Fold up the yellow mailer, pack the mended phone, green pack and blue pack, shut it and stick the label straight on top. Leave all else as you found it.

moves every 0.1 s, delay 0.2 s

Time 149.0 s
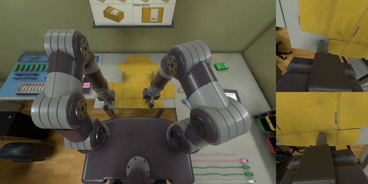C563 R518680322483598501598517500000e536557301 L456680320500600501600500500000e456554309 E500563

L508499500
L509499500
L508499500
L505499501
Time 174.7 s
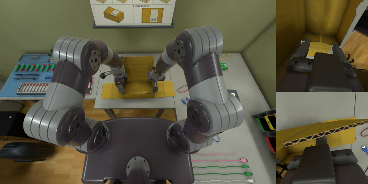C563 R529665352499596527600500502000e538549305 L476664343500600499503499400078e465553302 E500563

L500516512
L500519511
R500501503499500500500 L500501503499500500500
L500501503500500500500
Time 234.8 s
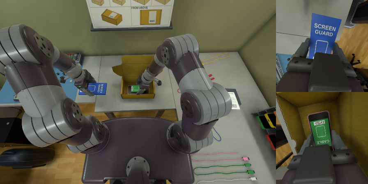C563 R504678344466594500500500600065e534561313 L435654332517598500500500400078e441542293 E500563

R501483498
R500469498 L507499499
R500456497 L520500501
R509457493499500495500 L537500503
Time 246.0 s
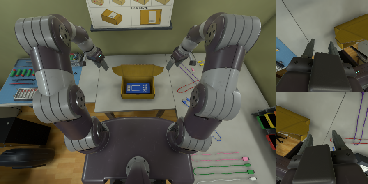C563 R555644365479598501585518550068e558545309 L449643364521598500585482450049e447546308 E500563

R488499488 L516500493
R490500483500498500500 L512500487501501500500
R489501480501495501500 L512500481501503499500
R483502482503485503500 L517501480502511498500
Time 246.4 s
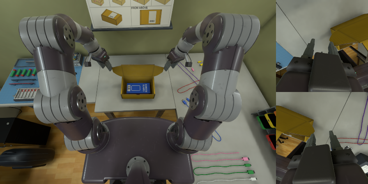C563 R550643362480598501585517550048e556544307 L456643362520598500584483449047e450545307 E500563

R480503488506475506500 L520502484504520496500
R480502495509468509500 L521503491507528492500
R482502499510466512500 L519502497510534488500
R482500502512464512500 L518501500512536487500
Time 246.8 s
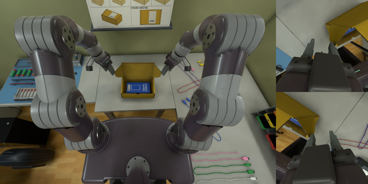C563 R543644355474597501567517572049e554542304 L462644355524597500571483432049e452542303 E500563

R483499503515464511500 L517499502514536488500
R483497502517465510500 L517498502516536489500
R483496501517465509500e501503505 L518497501517537490500
R482495500518465507500e498502505 L519495500518537493500
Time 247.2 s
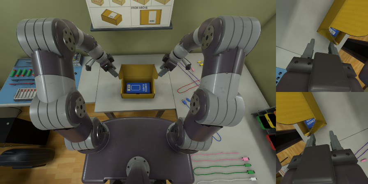C563 R536645356459591501519508598050e555544305 L470644356541591500523490403049e451545304 E500563

R482496499518467505500e496499501 L518496499519534495500
R486499491515476502500 L514498493516526497500
R492503484510487501500 L508502485511517499500
R497509481506495500500 L504508481507508500500
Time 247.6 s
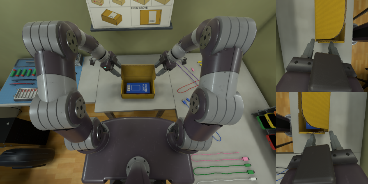C563 R529643356451587500475486596050e554545306 L477643356549587500477513404050e452546305 E500563

R499514482504499500500 L502513480504502500500
R500517483503500500500 L501518482503500500500
R500519485503500500500 L500520484503500500500
R500519487503500500500 L500520486503500500500
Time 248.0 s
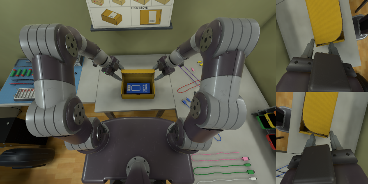C563 R527648349450587504464475590050e553544303 L479647349550587504463525411050e453546300 E500563

R500517490502501500500 L500518488
R500510494501501500500 L500512493501499501500
hold
L500502498
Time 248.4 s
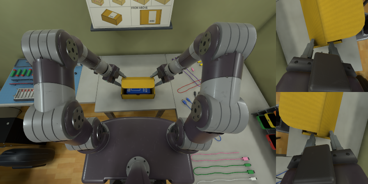C563 R527656344450586508464471589050e553547303 L479654344551586507463529412050e452548300 E500563

hold
L498500499499500500500
L490498499
R500499499 L481494499498498501500
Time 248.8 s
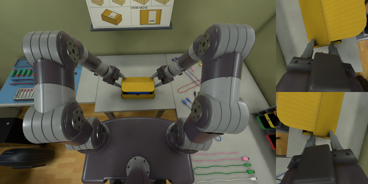C563 R527656344450586508464471589050e553546303 L479655344550586508463530412050e452548300 E500563

L476480492493491506500
L476467484487484512500
R501499498 L484463480489481517500
L496466481494481519500
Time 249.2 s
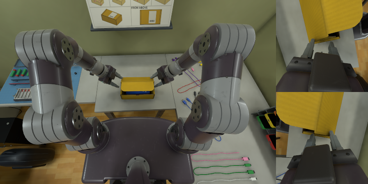C563 R527656344450586508464471589050e554546303 L472649341545589506469522407049e451542293 E500563

L510473484501482520500
R501500499 L521480488506484522500
L534485492507489518500
R502500499 L545491494506493511500
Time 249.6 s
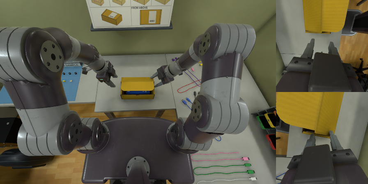C563 R527656344450586508464471589050e554546303 L471637334517598510491511401049e458532277 E500563

L551498496503496505500
L553502498
L546503498
R501500499 L535503498
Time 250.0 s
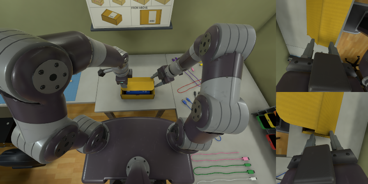C563 R528656344450586508464471589050e554546303 L487634332500598518498518402049e463532276 E500563

L520502499
L508500499
hold
hold
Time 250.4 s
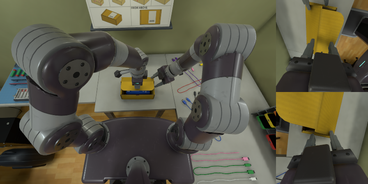C563 R528656344450586508464471589050e554546303 L503636332499598518498518402049e470534280 E500563

hold
hold
hold
L499500499
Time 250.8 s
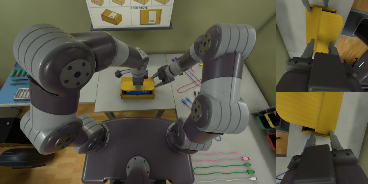C563 R528656344450586508464471589050e554546303 L503636332500598517498517402049e470534280 E500563

hold
L499499499
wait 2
L500507500
R500499500 L500514500
R504498506499500500500 L499515500
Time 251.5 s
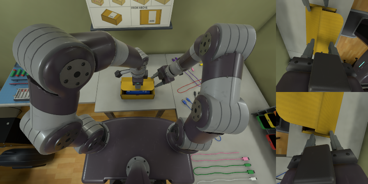C563 R528656344450586508464471589050e554546303 L503637332500598517498517402050e471534281 E500563

R507497515497502500500 L499513501
R505496530494504500500 L499508501
R499498542491507500500 L500503500
R486503542490510500500
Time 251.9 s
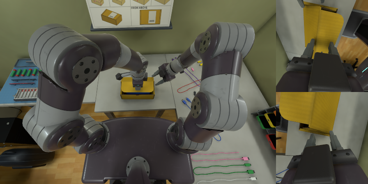C563 R530655349450586506466474590050e555547306 L502642332500598517498517402050e472536284 E500563

R473508538490513500500
R464511533491515501500
R462515527492515501500
R467521516495511500500
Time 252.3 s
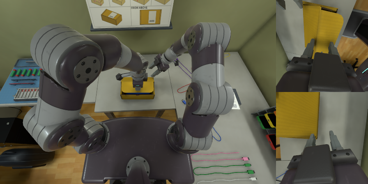C563 R523657366450587500481489597050e552555317 L503642332500599517498517401050e473536284 E500563

R476526506498506500500
R486521497
R494512492 L499501500
R497504493 L500507502502500500500
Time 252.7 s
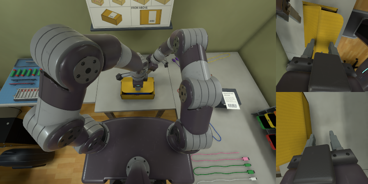C563 R511667372451587500493496600050e545564325 L503642332500599517498517402050e473536283 E500563

R499501497 L500514505503500500500
L500518508504500500500
R500500499 L500519509505500500500
L500518507508500500500
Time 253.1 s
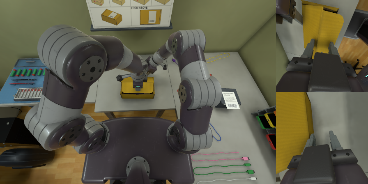C563 R510669371450587501494495600049e543566326 L503646334500598520498520402050e474538285 E500563

L500518504511500499500
L500517499513500499500
L500516496512500500500
L500515495502500500500
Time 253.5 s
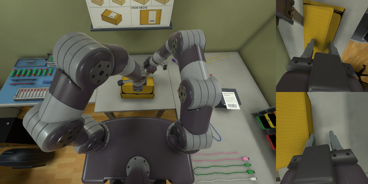C563 R510669370450587501494495600049e543566325 L502655336500594534498534406050e476544285 E500563

L500512495491500500500
L500508497490500500500
hold
hold
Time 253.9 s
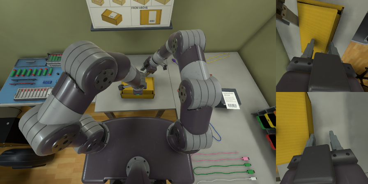C563 R510669370450587501494495600050e543566325 L503660334500595530498530405050e478546288 E500563

hold
hold
R506491503500500500490 L499504496489500500514
R513483507 L498508493479500501500
